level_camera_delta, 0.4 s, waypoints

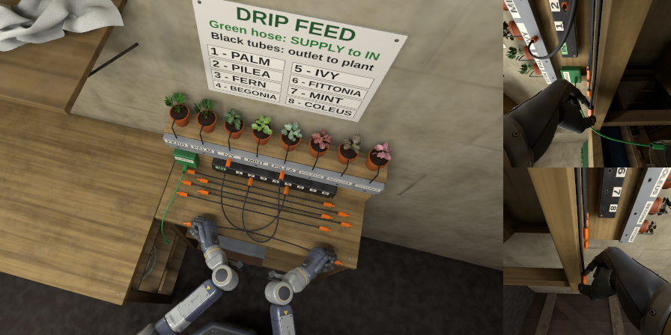R 277 1194 144, 83 55 -5, 23 -27 94, 10, tips 15 29 125, 15 64 125, 6 44 74, -10 40 66, -21 39 60. L -193 1193 263, -75 56 35, -23 28 -93, 10, tips 15 -29 125, 15 -65 126, 6 -44 75, -10 -40 66, -21 -39 60. Base. Camera 1985, 1 93 38, 100 -1 0

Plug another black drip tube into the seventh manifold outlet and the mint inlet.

R499502499523501491501t500500500i500500500m500500500r500501500l500500499 L500502498524500496500t500501500i500500500m500500499r500500500l501499499 B500500500
